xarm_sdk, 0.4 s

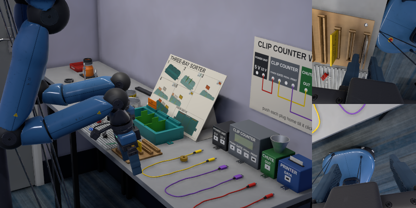R 303 -236 139, 21 0 -98, 0 -100 0, 94. L 365 86 81, 0 0 -100, -98 -19 0, 20. Base. Camera -109 -1547 851, 33 88 -35, 94 -35 0
right.set_servo_cartesian([302.6, -235.6, 138.6, 179.9, -11.9, 0.1])
right.set_gripper_position(850)
left.set_servo_cartesian([364.7, 86.1, 81.3, 179.8, 0.2, -78.9])
left.set_gripper_position(184)
base.move(0.0, 0.0, 0.0)

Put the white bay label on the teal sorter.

right.set_servo_cartesian([302.8, -235.5, 138.5, 179.9, -11.9, 0.1])
left.set_servo_cartesian([363.3, 86.8, 38.8, 179.9, 0.2, -78.9])
base.move(0.1, -0.2, 0.0)
